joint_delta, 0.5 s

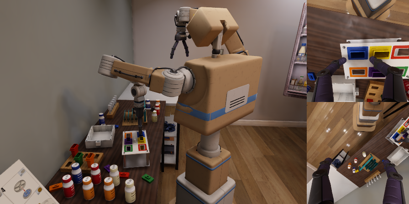R joints 159 -10 -146 67 -67 85 58, 380 -136 512, 2 0 -100, 0 100 0, 126, tips 0 -74 146, 0 74 147. L joints 105 33 -121 123 -64 -3 144, 319 242 128, 2 -1 -100, -85 53 -2, 58, tips 0 38 146, 0 -37 147. Torso joints 608. Base. Camera -544 837 683, 73 -59 -35, -63 -78 -1

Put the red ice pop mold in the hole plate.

L571620443421489561268502t500501500i500498500 B500500500
